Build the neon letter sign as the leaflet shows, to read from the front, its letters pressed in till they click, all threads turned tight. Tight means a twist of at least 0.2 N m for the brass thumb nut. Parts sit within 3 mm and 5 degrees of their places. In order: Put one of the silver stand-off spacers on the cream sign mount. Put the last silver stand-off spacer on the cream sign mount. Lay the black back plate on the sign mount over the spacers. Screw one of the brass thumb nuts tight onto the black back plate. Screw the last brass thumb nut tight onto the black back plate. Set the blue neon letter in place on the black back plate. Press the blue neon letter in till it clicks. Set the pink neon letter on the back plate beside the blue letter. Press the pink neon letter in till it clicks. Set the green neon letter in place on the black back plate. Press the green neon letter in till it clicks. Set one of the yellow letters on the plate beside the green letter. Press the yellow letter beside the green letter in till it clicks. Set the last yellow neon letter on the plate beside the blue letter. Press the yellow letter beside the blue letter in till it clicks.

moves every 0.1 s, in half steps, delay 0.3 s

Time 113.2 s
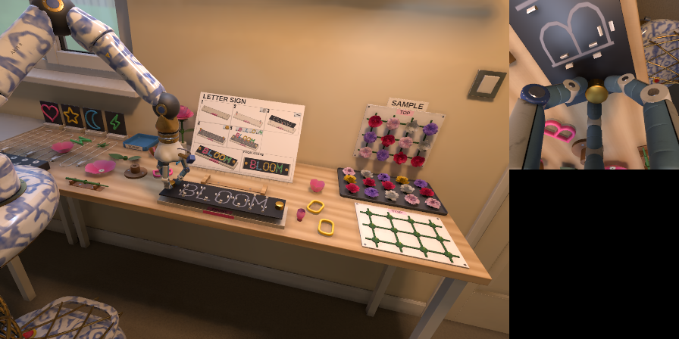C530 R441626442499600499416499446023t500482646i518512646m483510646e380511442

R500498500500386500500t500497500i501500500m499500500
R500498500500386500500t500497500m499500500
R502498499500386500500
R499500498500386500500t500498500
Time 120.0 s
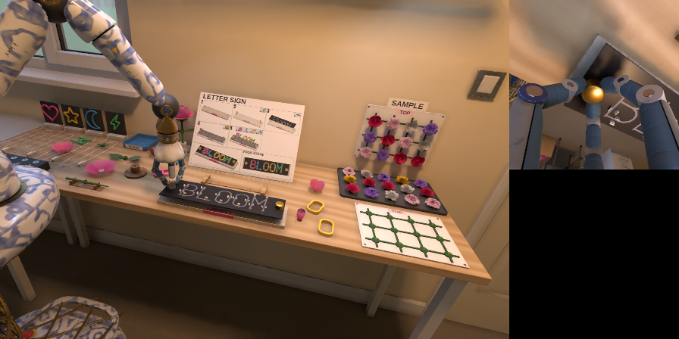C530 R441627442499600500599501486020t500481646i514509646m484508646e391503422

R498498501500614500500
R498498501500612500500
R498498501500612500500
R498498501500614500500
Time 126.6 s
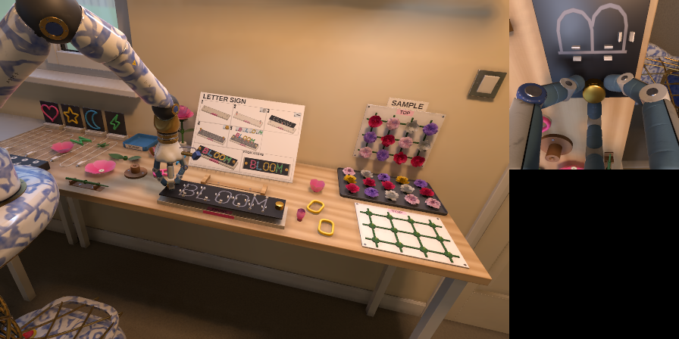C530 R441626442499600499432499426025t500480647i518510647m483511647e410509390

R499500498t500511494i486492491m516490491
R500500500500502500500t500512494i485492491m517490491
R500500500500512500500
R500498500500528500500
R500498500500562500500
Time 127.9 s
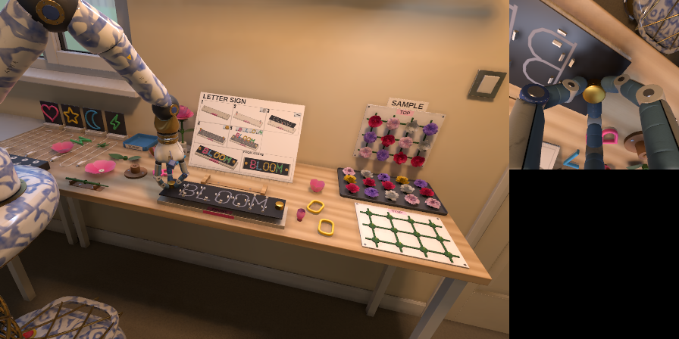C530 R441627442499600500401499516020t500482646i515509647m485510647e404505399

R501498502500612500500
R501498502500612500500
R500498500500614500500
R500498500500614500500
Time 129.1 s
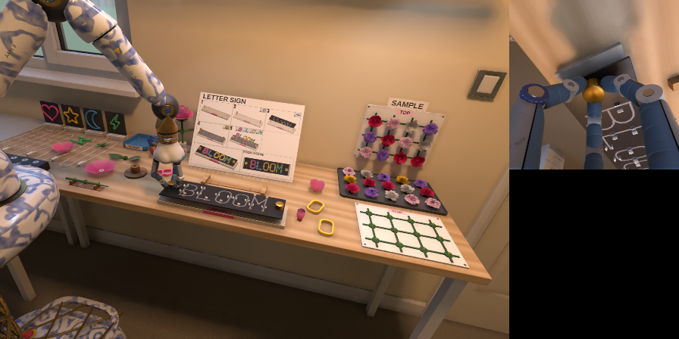C530 R441627442499600500592501539019t500482646i515508647m485509647e393502419

R500498500500612500500
R498498501500614500500
R499498503500614500500
R499498503500612500500
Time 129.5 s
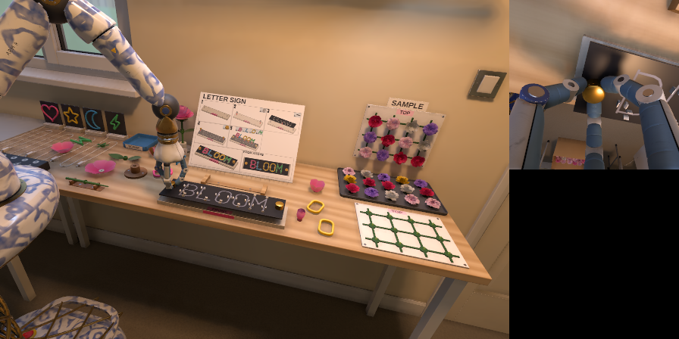C530 R441627442499600499589500455019t500482646i515508646m485509647e389503426

R498498501500612500500
R498498501500614500500
R498498501500614500500
R499498503500614500500
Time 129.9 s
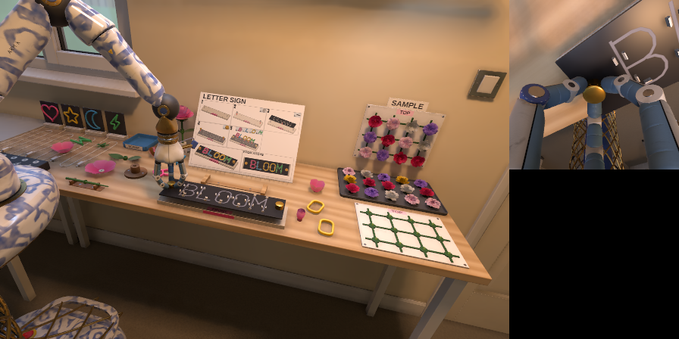C530 R441627442499600500514500401019t500483646i515509647m484510647e385506433

R499498503500614500500
R499498503500612500500
R498498501499604503500t500514493i479489487m519485488
R498498501500566500500
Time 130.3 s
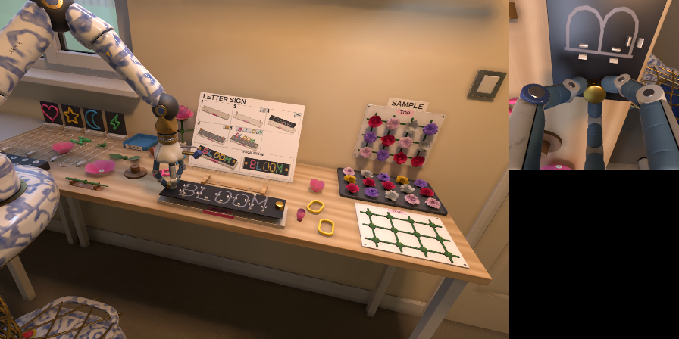C530 R441627442500600500434500425019t500483646i516509647m485510647e381509441

R499498503500524500500
hold
hold
R500500500500500500500
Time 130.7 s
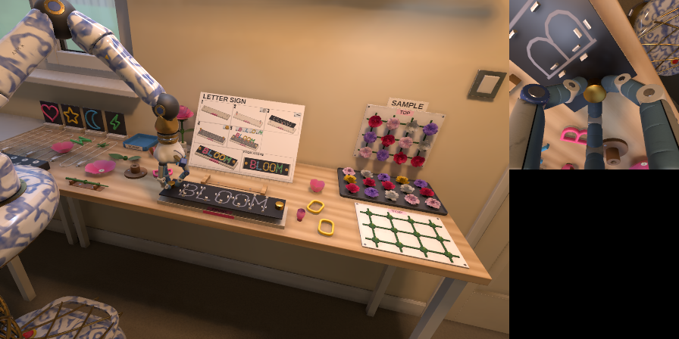C530 R441627442500600500401500486019t500483646i516509647m485510647e377514447

hold
hold
hold
R499498503500484500500t500513493i481491489m516488490
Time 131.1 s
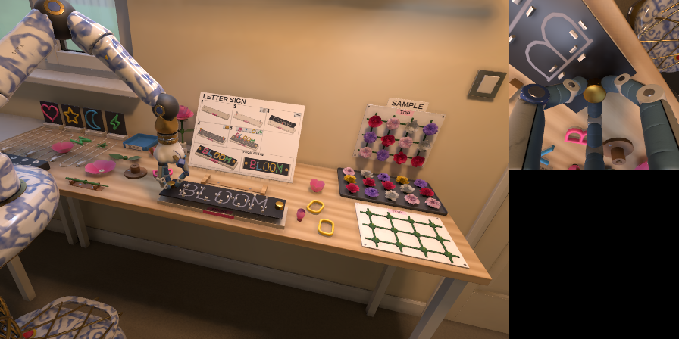C530 R441627442500600500401500488019t500483646i516509647m485510647e377514447

R499498503500468500500t500505498i492496497m507495497
R499498503500434500500t500499500i500499500m500501500
R499498503500402500500t500499500i501500500m499501500
R498500501500386500500t500498500i501499500m499501500
R499500498500384500500t500498500i501499499m498502500
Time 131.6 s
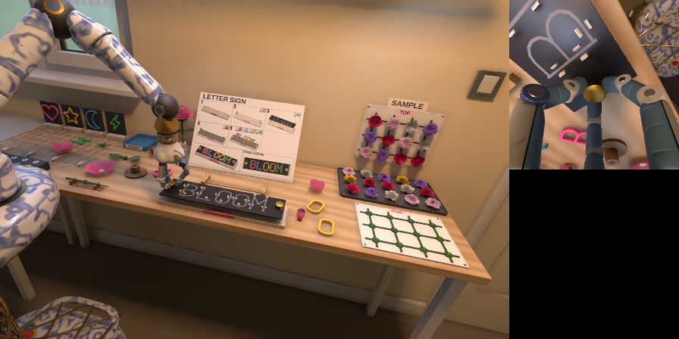C530 R441627442500600500402500481019t500483646i516510647m485509647e378513446

R500500500500384500500t500496500i504499499m496503500
R500500500500386500500t500496500i504500499m496502499
R502500499500386500500
R499500498500386500500t500498500i501501500
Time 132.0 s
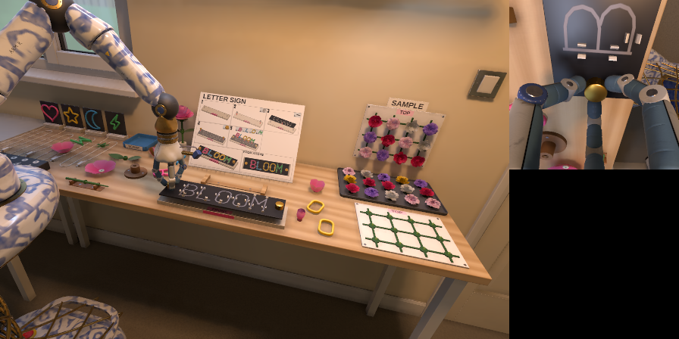C530 R441627442500600500447500415025t500480646i518512647m483510647e381509440

R499500498500388500500m499500500
R499498498500388500500
R500498500500386500500
R500500500500386500500
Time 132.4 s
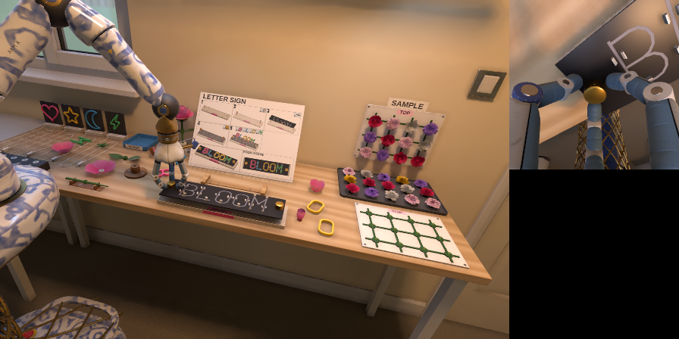C530 R441627442500600500530500405032t500476646i522512647m479512646e385505432

R502500499500386500500
R502498499500388500500
R500498500500388500500
R500500500500386500500
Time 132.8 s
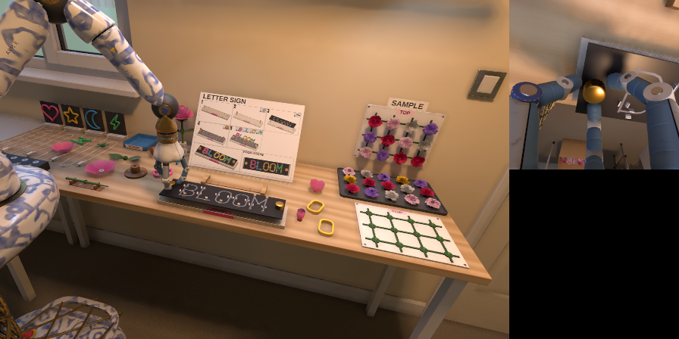C530 R441627442500600499592500461033t500476646i522512647m479512646e389503426

R500500500500386500500
R500500500500388500500
R500500500498388501500
R500500500498386501500
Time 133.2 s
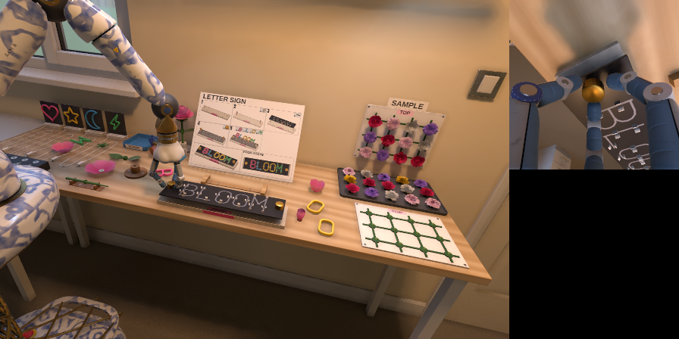C530 R441627442500600500594500534033t500476646i522512647m479512646e393502419

R499500498500386500500
R499500498500388500500
R500500500500388500500
R500500500500386500500
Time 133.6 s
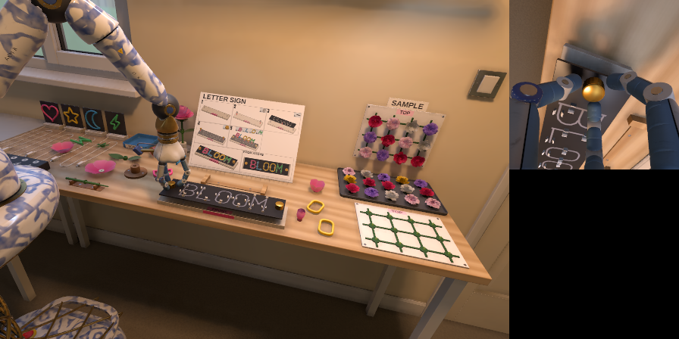C530 R441627442500600499536501593033t500476646i522512647m479512646e397502413

R499500498500386500500
R499500498500388500500e522510462
R500500500500388500500
R502500499500388500500
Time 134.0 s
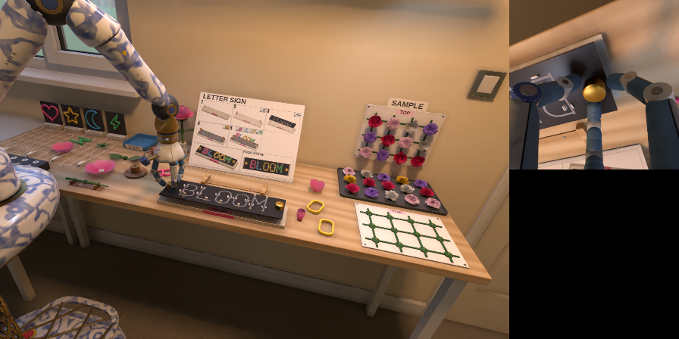C530 R441627442500600500443500582033t500476646i522512647m479512646e401503406

R500500500500386500500
R500500500500386500500
R500500500500388500500
R500500500500396500500
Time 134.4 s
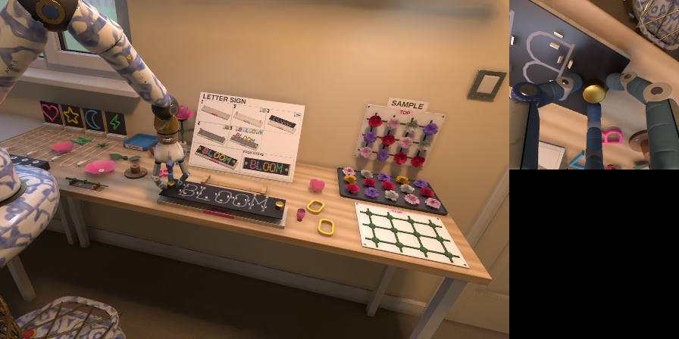C530 R441627442500600500401500511033t500476646i522512647m479512646e405505398

R499500498500434500500
R500500500500476500500
hold
hold
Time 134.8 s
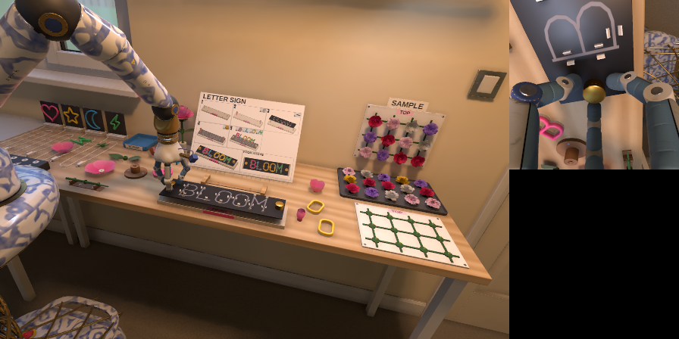C530 R441627442500600500419500441033t500476646i522512647m479512646e409508391

Rt500503500i498499500m502499500
Rt500505500i496498500m504498500
Ri496498500
Rt500505500i496498500m504498500
Rt500505500i496498500m504498500
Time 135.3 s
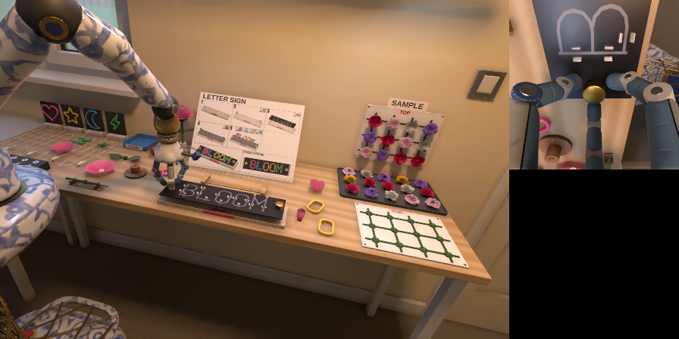C530 R441627442500600500433500426032t500476646i521512647m479512646e410509391

Rt500499500i496498500m499500500
Rt500503498i496498498m504497498
Rt500510496i489494494m512493494
Rt500513494i486492492m516491492
